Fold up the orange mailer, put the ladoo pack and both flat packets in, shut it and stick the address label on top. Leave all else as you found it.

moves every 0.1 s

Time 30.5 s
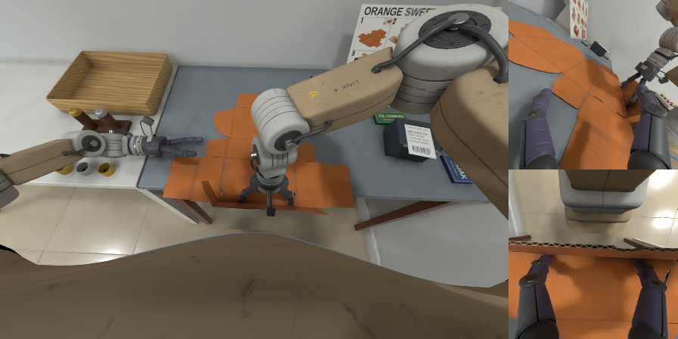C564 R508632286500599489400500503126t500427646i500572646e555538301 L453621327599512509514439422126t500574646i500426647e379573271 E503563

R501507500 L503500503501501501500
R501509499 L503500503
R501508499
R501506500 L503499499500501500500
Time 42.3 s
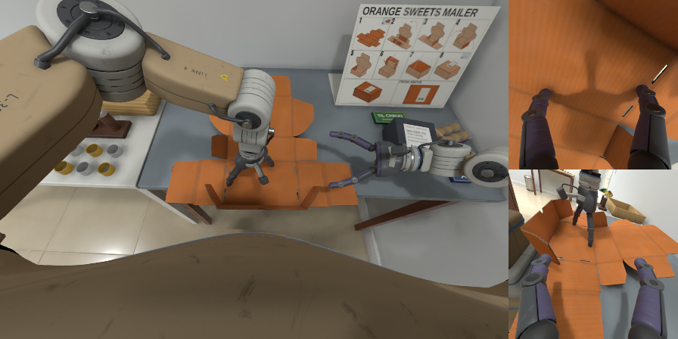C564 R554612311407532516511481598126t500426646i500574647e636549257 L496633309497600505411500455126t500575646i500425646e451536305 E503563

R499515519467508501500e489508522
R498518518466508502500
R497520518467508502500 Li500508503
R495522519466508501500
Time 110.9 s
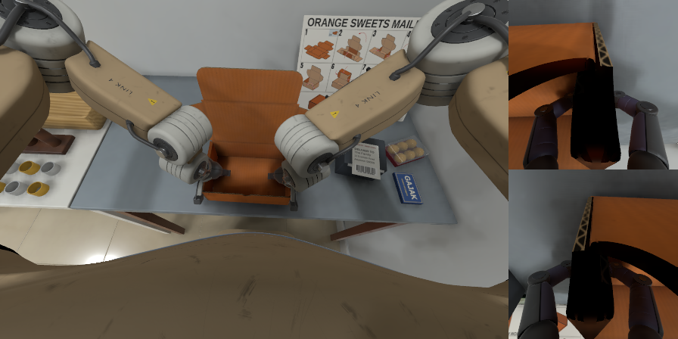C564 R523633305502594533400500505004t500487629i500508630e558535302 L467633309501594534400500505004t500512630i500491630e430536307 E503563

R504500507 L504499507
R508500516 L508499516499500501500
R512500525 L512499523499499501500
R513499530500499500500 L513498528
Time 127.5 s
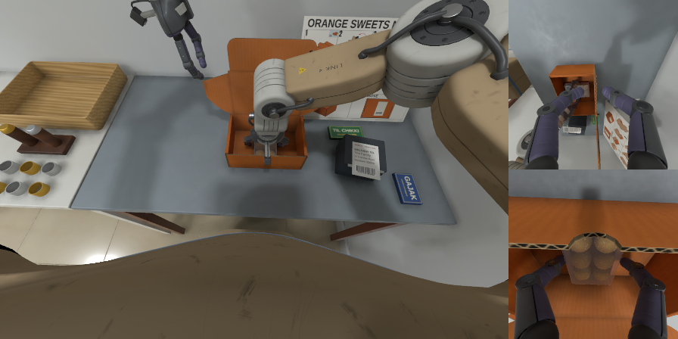C564 R508630334501594534400500502085t500449646i500550647e551534300 L465576355521598499502500600027t500522646i500478647e431502299 E503563

R500464498
R501442497
R507444496500497500500
R519469496500491500500
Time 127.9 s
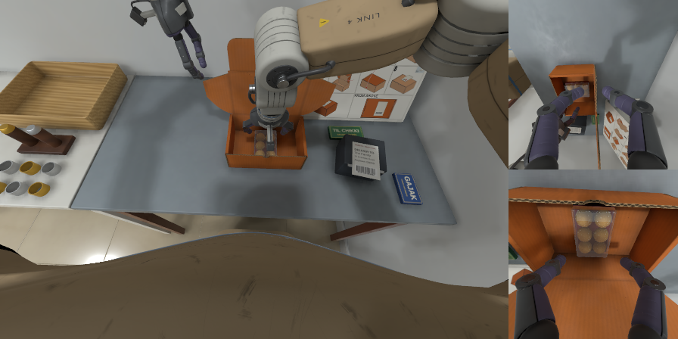C564 R508610334500594535400500501085t500449646i500550647e556522300 L465576355521598499502500600027t500522646i500478647e431502299 E503563

R538491497499481499500
R560498497499469499500e580490497
R576499495500460500500
R584498494500455500500
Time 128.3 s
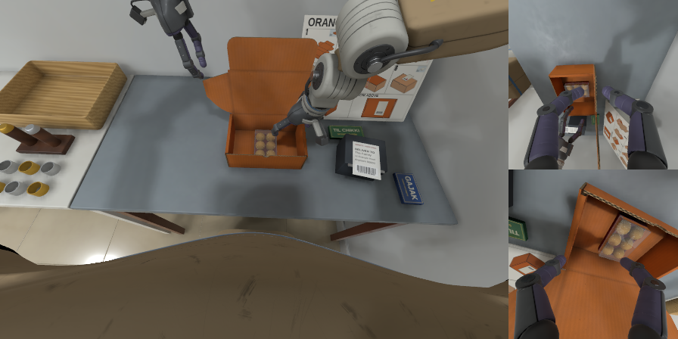C564 R531607332487594532408500461085t500449646i500550647e586517298 L465576355521598499502500600027t500522646i500478647e431502299 E503563

R583498496499454500500
R574499501499457500500
R563500515500460500500e531503478
R557499534500461500500e501502500
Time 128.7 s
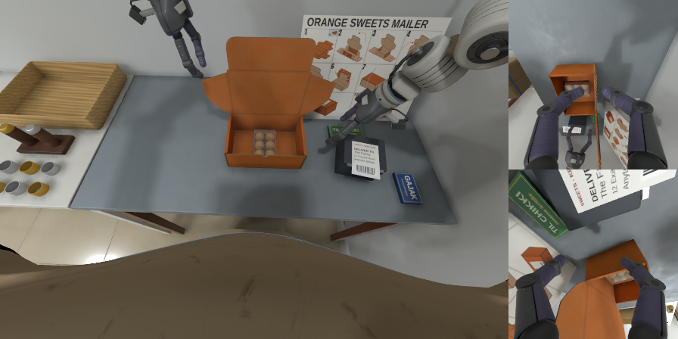C564 R562608335470594517450499414085t500449646i500551647e615519284 L464575355521598499502500600027t500522646i500478647e430502299 E503563

R549501541500465499500e477507520
R542508535500469499500
R536512529501473500500
R521507518502483499500
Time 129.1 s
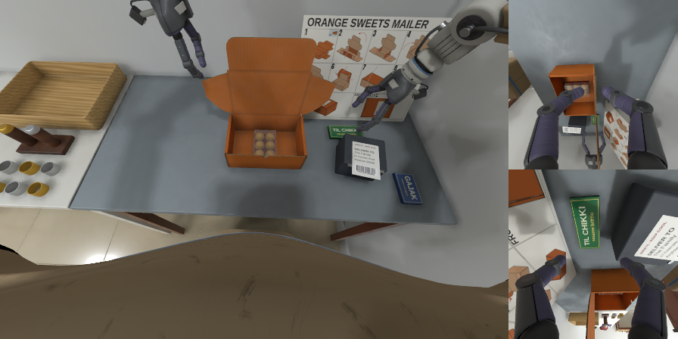C564 R581611350465594501494498400085t500449646i500551647e603524293 L465576355521598499502500600027t500522646i500478647e430502299 E503563

R507501506502493499500
hold
hold
hold
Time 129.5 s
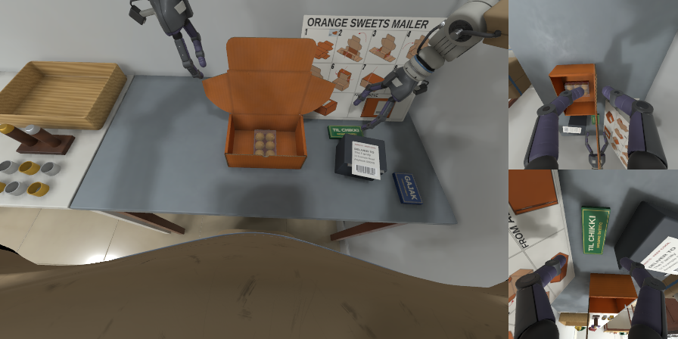C564 R583612352465594500500500400085t500449646i500551647e600525295 L465575355521598499502500600027t500522646i500478647e430502299 E503563

hold
hold
R498499498
hold
hold
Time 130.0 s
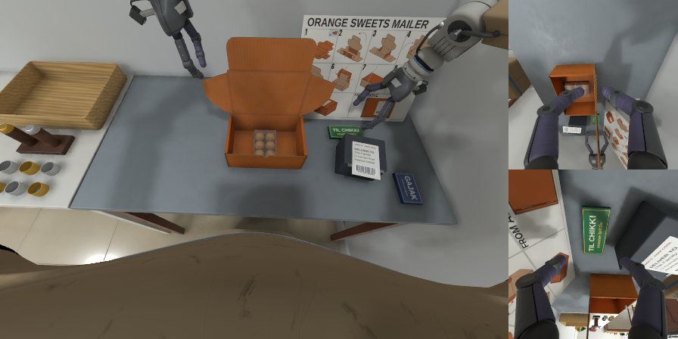C564 R583612352466594500500500400085t500449646i500551647e600526295 L465576355521598499503500600027t500522646i500478647e430502299 E503563

R499521499498501500500t500505500i500497500e486525509
R499542500497501500500t500506500i500495500e475546514
R499543499498501500500e475547512
R499532498499501499500t500501500i500497500e481535504
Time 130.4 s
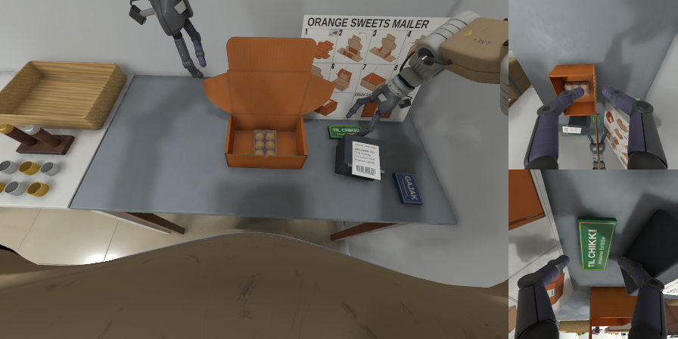C564 R583626352465594497499497400076t500454646i500547647e593539298 L465576355521598499502500600027t500522646i500478647e431502298 E503563

R499522497t500509500i500483499
R499514497t500499500i500495500
R499506498t500513498i500481497
Rt500496500i500508500
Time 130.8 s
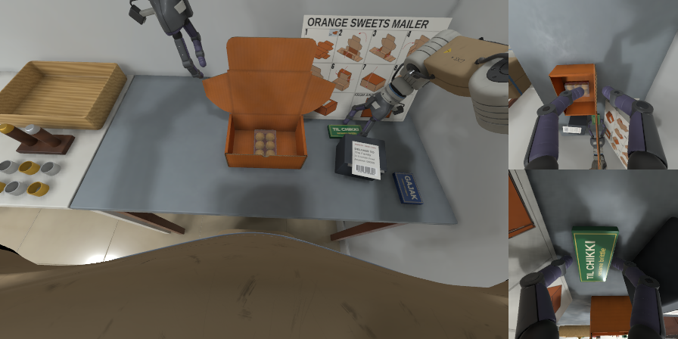C564 R583633352466594497499496400060t500460646i500536646e590545299 L465575355521598499502500600027t500522646i500478647e431502299 E503563

Rt500494500
Rt500491501
Rt500492501i500505500
Rt500503501i500495500
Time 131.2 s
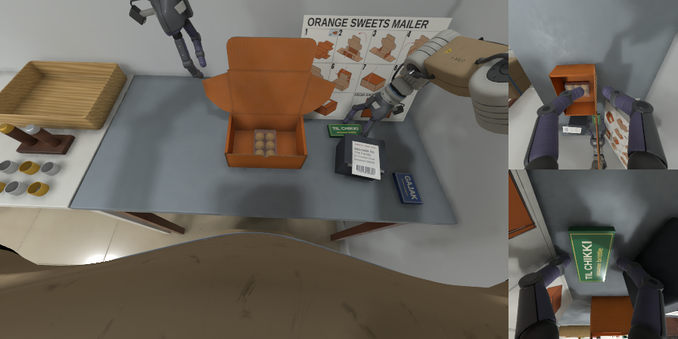C564 R583633353466594498498497400071t500457646i500545647e591545299 L465575355521598499502500600027t500522646i500478647e431502299 E503563

Rt500504500i500495500
R499500496i500495500
Rt500505500i500495500
Rt500505500i500495500
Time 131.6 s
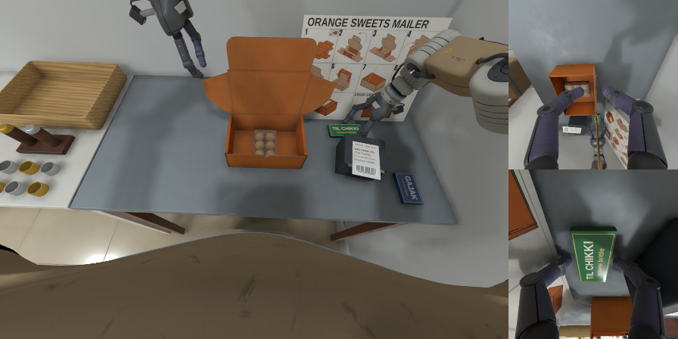C564 R583633353466594498498497400062t500459646i500538647e591545298 L465576355521598499503500600027t500522646i500478647e431502299 E503563

Ri500495500
Rt500505500i500495500
Rt500505500i500495500
Rt500505500i500495500
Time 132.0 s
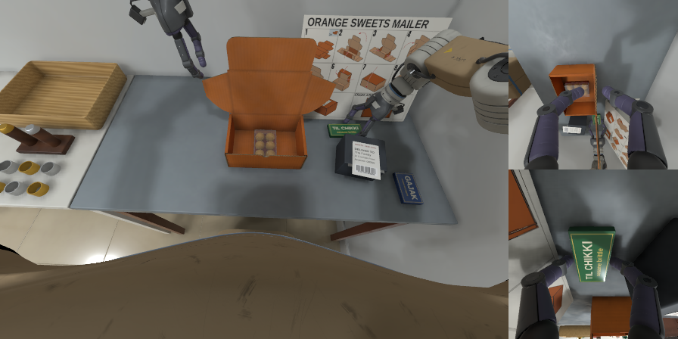C564 R583633353466594498498497400055t500461646i500533647e591545298 L465575355521598499502500600027t500522646i500478647e431502299 E503563

Rt500501500i500495500
Rt500499500i500495500
Rt500502500i500498500
Rt500507499i500494498
Rt500511499i500489497
Rt500512499i500488497
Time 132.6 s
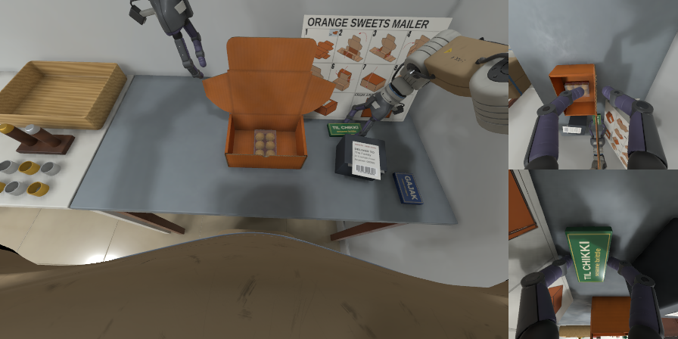C564 R583633353466594498498497400050t500462646i500529646e591545298 L465576355521598499503500600027t500522646i500478647e431502299 E503563

hold
hold
R499485495i500488497
R498468494499501500500
R493449491499505500500
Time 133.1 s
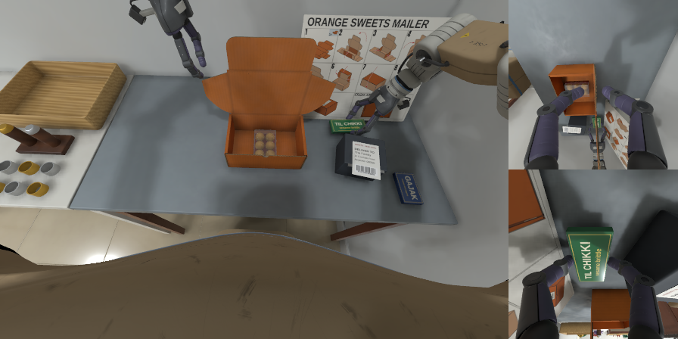C564 R583627352466594498498497400050t500463646i500529646e593540298 L465575355521598499503500600027t500522646i500478647e431502298 E503563

R485441484499510501500
R474449475499517501500
R465468466499522500500
R459483461499527499500
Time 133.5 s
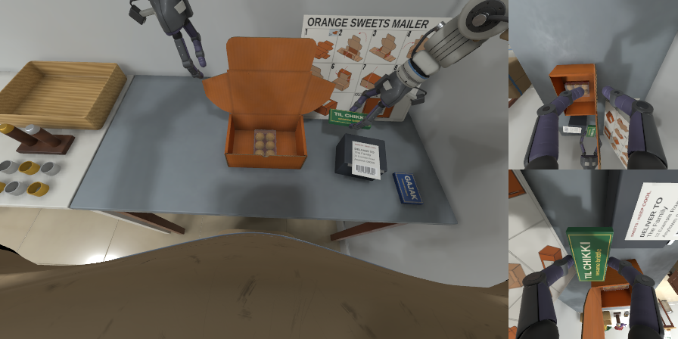C564 R571607342467594507470497405049t500463646i500529646e611526288 L465575355521598499503500600027t500522646i500478647e430502299 E503563

R454492459500531500500
R447496469500534501500
R440498482500536501500e476501519
R430499493499540501500
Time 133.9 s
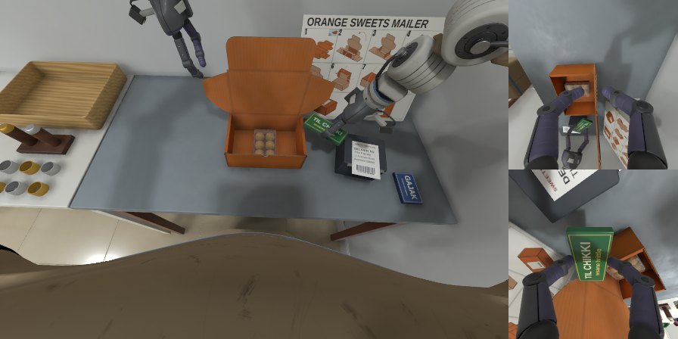C564 R548606332476594523427498432049t500463646i500529646e613528288 L464575355521598499502500600027t500522646i500478647e430502299 E503563

R422499498499542501500
R420498499500542501500e407488535
R421498499500542501500e394481522
R437498499500534501500e409482506
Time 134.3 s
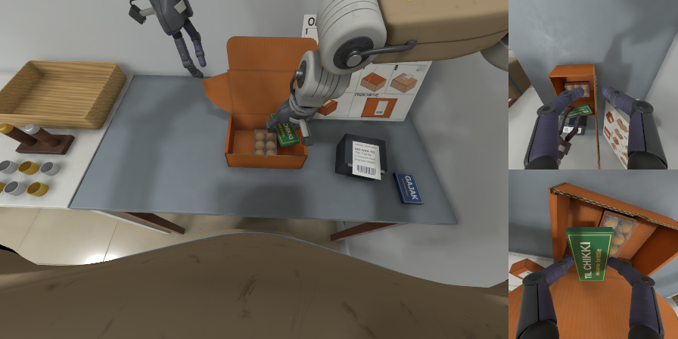C564 R516607332492594532401497485049t500463646i500529646e576524301 L465576355521598499503500600027t500522646i500478647e431502298 E503563

R454499499501524501500e430488496
R476508499501514501500
R491518499
R500528499
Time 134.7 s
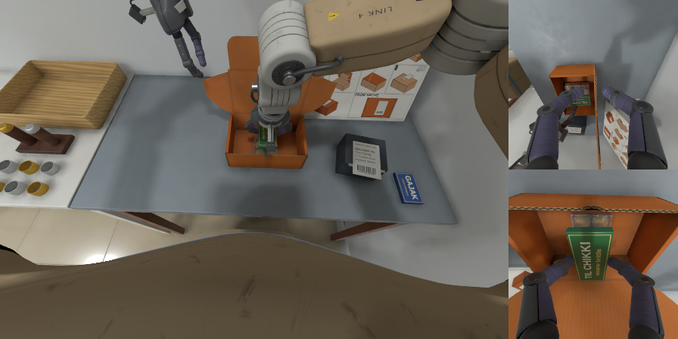C564 R507612332498594534400497503049t500463646i500529646e556523300 L465575355521598499502500600027t500522646i500478647e431502299 E503563

R502533498
R501528498
R501519499
R501508499500500500500
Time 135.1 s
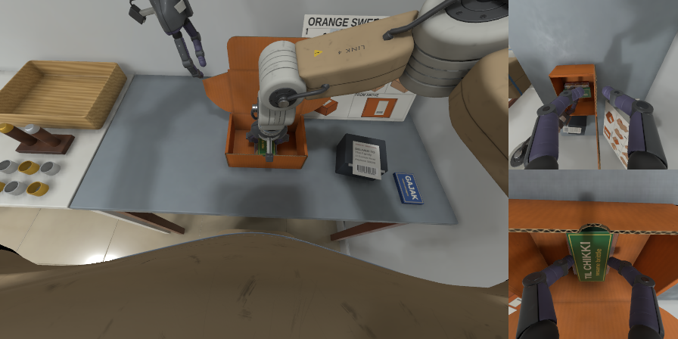C564 R507623332498594534400497503049t500463646i500529646e555531301 L465575355521598499502500600027t500522646i500478647e431502299 E503563

hold
R501500498
hold
Rt500508499i500489498
Rt500503499i500495499
Rt500499500i500501500
Rt500497500i500503500
Rt500495500i500504500
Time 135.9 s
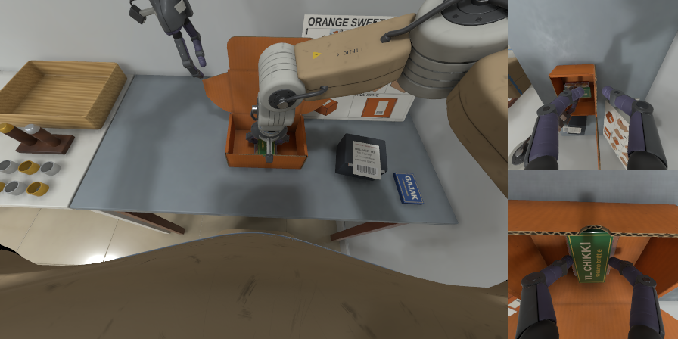C564 R507623332498594534400497503054t500461646i500532646e555531301 L465575355521598499502500600027t500522646i500478647e431502299 E503563

Rt500486500i500518500
Rt500474500i500534499
Rt500473500i500544496
Rt500485500i500524499
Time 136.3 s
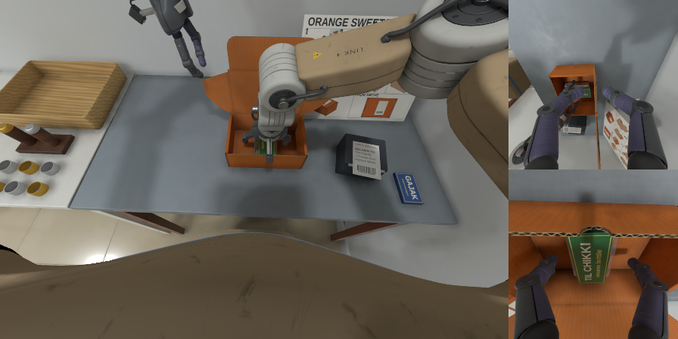C564 R507623332498594534400497503120t500432646i500569646e555532301 L465575355521598499502500600027t500522646i500478647e431502299 E503563

Rt500494500i500507500
Rt500499500
Ri500497501
hold
